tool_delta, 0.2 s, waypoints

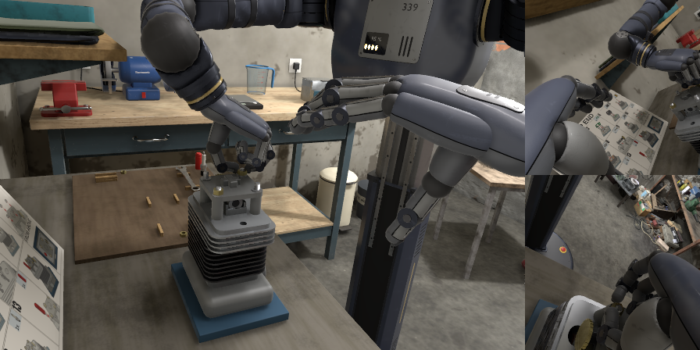R -18 232 579, 0 100 1, 96 0 28, 0, tips 20 39 104, 18 62 106, 6 44 67, -10 41 60, -21 40 54. L 90 119 321, -51 76 39, 60 65 -47, 96, tips 15 12 123, 21 -106 124, 4 -107 125, -13 -107 121, -28 -103 103. Base. Camera 1286, 3 36 93, 100 -7 0

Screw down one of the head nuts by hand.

R498496502500500631500t499504498i501494498m500501495r500501497l500501497 L499502500500500500500t500499501i500500500m500501500l500499499 B500500501
